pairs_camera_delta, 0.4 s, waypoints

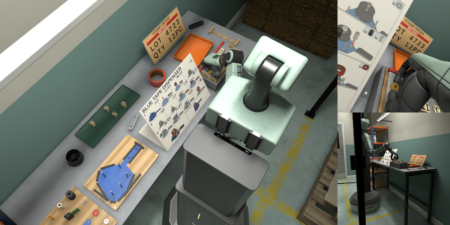R 230 -220 1686, 3 50 87, -63 -66 40, 9, tips 22 35 128, 24 75 130, 8 52 84, -13 48 75. Base. Camera 2296, -2 -50 -87

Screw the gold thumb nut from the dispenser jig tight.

position x=-1 y=-1 z=+0 rotation rx=-1.2 ry=-18.8 rz=-32.6 grip=-1 thumb thumb_x=+0 thumb_y=+2 thumb_z=+1 index index_x=+0 index_y=-1 index_z=+1 middle middle_x=+0 middle_y=+1 middle_z=+5 ring ring_x=+0 ring_y=+0 ring_z=+5 | base forward=+0 left=+0 turn_left=+0.0
